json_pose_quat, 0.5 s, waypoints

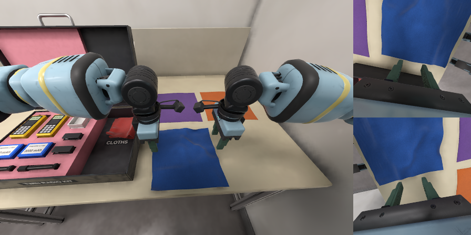R 456 -144 75, 1 1 -100, 100 5 1, 50. L 443 73 80, 1 -1 -100, -100 -6 -1, 48. Base. Head 0 45. Camera 218 0 420, 71 0 -71, 0 -100 0
{"right": {"position": [0.456, -0.144, 0.075], "rotation": [0.001, -0.689, -0.725, -0.005], "gripper": 0.050}, "left": {"position": [0.443, 0.073, 0.080], "rotation": [0.000, 0.729, -0.684, 0.005], "gripper": 0.048}, "base": [0.000, 0.000, 0.000], "head": [0.000, 0.787]}

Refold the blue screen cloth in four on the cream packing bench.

{"right": {"position": [0.448, -0.139, 0.052], "rotation": [0.001, -0.686, -0.728, -0.005], "gripper": 0.047}, "left": {"position": [0.436, 0.074, 0.055], "rotation": [-0.001, 0.731, -0.682, 0.004]}}
